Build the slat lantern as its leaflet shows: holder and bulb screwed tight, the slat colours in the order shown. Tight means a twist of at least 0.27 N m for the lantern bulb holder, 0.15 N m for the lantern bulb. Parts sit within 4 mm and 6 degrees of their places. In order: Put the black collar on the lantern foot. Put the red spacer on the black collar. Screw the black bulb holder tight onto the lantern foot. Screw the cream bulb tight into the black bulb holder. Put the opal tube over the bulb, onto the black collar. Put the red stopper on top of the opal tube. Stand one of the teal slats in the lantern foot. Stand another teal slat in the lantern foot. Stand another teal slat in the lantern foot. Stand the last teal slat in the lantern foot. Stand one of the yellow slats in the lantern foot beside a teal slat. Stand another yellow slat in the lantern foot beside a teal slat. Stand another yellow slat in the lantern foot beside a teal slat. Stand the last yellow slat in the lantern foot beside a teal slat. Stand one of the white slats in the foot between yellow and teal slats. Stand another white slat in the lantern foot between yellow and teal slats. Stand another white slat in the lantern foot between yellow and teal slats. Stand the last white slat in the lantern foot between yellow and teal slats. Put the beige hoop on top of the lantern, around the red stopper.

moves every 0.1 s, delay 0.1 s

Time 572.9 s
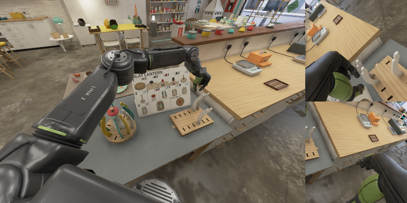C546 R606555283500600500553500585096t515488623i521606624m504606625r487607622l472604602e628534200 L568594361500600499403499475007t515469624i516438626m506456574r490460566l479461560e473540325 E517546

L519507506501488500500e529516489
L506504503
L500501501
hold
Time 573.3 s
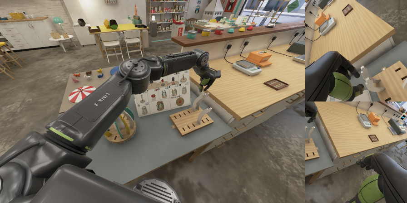C546 R605555283500600500553500585096t515488623i521606624m504606625r487607622l472604602e628534200 L575597364499600499408499462007t515469624i516438626m506456574r490460566l479461560e485545320 E517546

hold
hold
hold
L499499498
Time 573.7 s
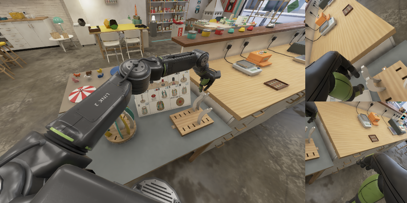C546 R605555283500600500553500585096t515488623i521606624m504606625r487607622l472604602e628534200 L575597364499600499408499462007t515469624i516438626m506456574r490460566l479461560e486545320 E517546

hold
hold
hold
L499502498
L499507498501500499500
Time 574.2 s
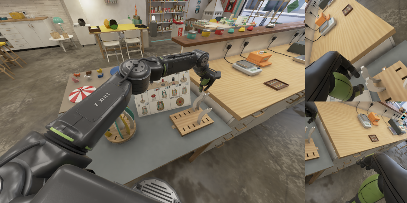C546 R605555283500600500553500585096t515488623i521606624m504606625r487607622l472604602e628534200 L576598364499600500408499462007t515469624i516438626m506456574r490460566l479461560e486545320 E517546

L499514498e499512502
L498519498e500518502
L499521499e503520500
L499520500e503517499
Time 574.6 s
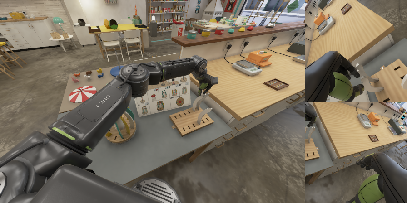C546 R605554283500600500553500585096t515488623i521606624m504606625r487607622l472604602e628533200 L576604363500600500408500462007t515469624i516438626m506456574r490460566l479461560e485549321 E517546

L499514499
L498510498t500496500i500505500
L498504498
L498500499t500496500i500506500
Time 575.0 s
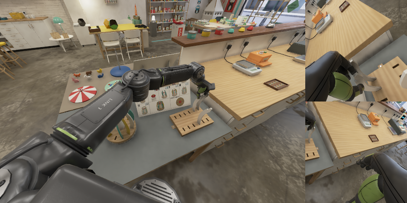C546 R605555283500600500553500585096t515488623i521606624m504606625r487607622l472604602e628534200 L576611363500600500408500462004t515468624i516440626m506456574r490460566l479461560e485555321 E517546

Lt500496500i501506500
Lt500496500i501506500
Lt500496500i501505499
Lt501498499
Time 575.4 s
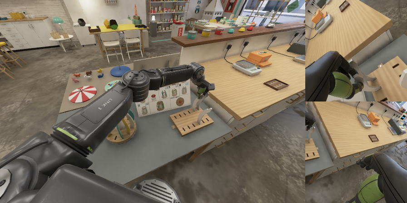C546 R605555283500600500553500585096t515488623i521606624m504606625r487607622l472604602e628534200 L576611364500600500408500462000t515464625i516446626m506456574r490460566l479461560e485555321 E517546

Lt501493498i501508497m500500498r500500498l500500498
Lt501488496i502512495m500500497r500500497
Lt501488496i502512495m500500497l501500497
Lt501487496i502512496m500500497r500500497l501499497
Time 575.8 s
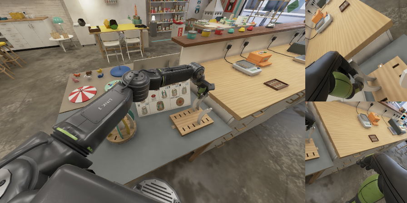C546 R605555283500600500553500585096t515488623i521606624m504606625r487607622l472604602e628534200 L576611364500600500408500462000t515463624i517447625m506456572r490460564l479461558e485555321 E517546

Lm500500497r500500497
L497498499i502513495m500500497l500500498
Lm500500497r500500497l500500498
hold
Lm500500497r500499497l500499498
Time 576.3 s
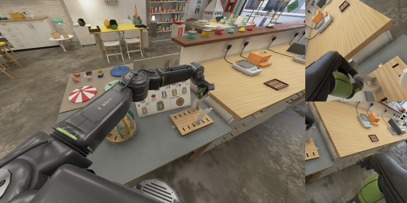C546 R605555283500600500553500585096t515488623i521606624m504606625r487607622l472604602e628534200 L575611363500600500408500462000t515463624i516447626m506456568r490460561l479461555e485555321 E517546

hold
L499495499m500500497r500499498l500499498
L499489499
L497481498
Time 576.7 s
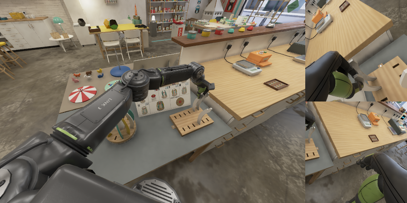C546 R605555283500600500553500585096t515488623i521606624m504606625r487607622l472604602e628534200 L576609364500600500408500462000t515463624i516447626m506456564r490459557l478459552e485554321 E517546

L495474497m500499498r500499499l500499499
L486471495499499500500
L473472491499497500500e466486513
L459476488500495500500e451485516
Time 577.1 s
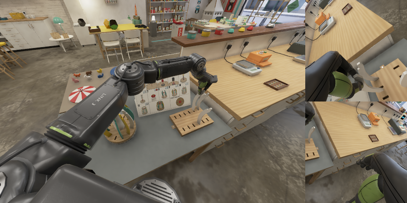C546 R605555283500600500553500585096t515488623i521606624m504606625r487607622l472604602e628534200 L572599362500600500408500460000t515463624i516447626m506455562r490458556l478458551e481549323 E517546

L450481485500493500500e445482513
L445485483499491500500e441480507
L444489482499490500500e443481502
L444491482499490500500
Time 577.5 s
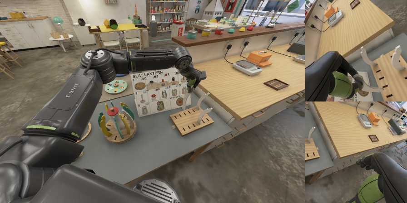C546 R606554283500600500553500585096t515488623i521606624m504606625r487607622l472604602e628534200 L551591357501600501413501450000t515463624i516447626m506455562r490458556l478458551e457541328 E517546

L444494482498490501500
L443495483498490501500
L442495484499490500500
L442496484499490500500e450497484
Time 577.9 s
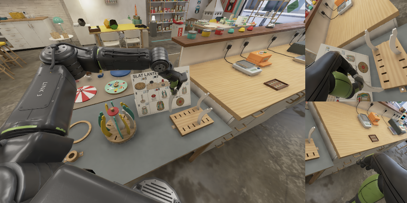C546 R606555283500600500553500585096t515488623i521606624m504606625r487607622l472604602e628534200 L527589350501600501422501437000t515463624i516447626m506455562r490458556l478458551e433536326 E517546

L443496484499490501500e451495480
L451496486499492501500
L464497490499495501500
L479498495499497501500
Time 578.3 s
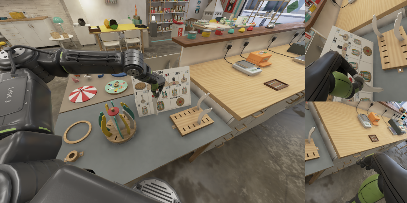C546 R606555283500600500553500585096t515488623i521606624m504606625r487607622l472604602e629534200 L505587344501600501431501428000t515463624i516447626m506455562r490458556l478458551e412536318 E517546

L491499498
hold
hold
hold
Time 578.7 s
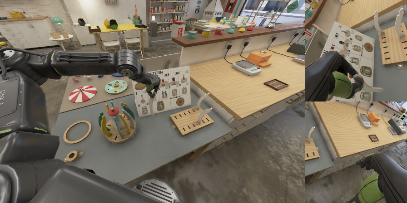C546 R606555283500600500553500585096t515488623i521606624m504606625r487607622l472604602e629534200 L502587343500600500432500426000t515463624i516447626m506455562r490458556l478458551e408536316 E517546

hold
B500499501
Lt502487496i502512496r499499499 B498493511
B496481529
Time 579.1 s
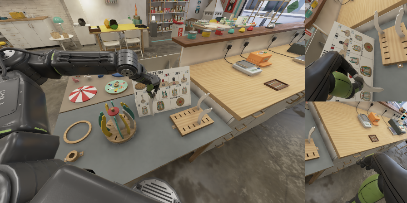C546 R606555283500600500553500585096t515488623i521606624m504606625r487607622l472604602e629534200 L502587343500600500432500427000t515463624i516447626m506455562r490458556l478458551e408536316 E517546

B495471545
B495466551
B495469546
B496478533
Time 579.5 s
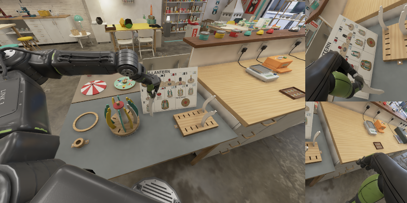C546 R606555283500600500553500585096t515488623i521606624m504606625r487607622l472604602e627535199 L502586343500600500432500427000t515462624i516447626m506455562r490457556l478458551e408536319 E517546

B498491515
hold
hold
hold
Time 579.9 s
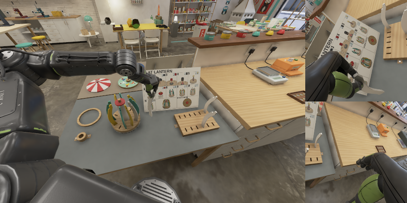C546 R605555283501600500553500585096t515488623i521606624m504606625r487607622l472604602e628533201 L500587344500600500432500426000t515462624i516447626m506455562r490457556l478458551e406537315 E517546

hold
hold
hold
hold
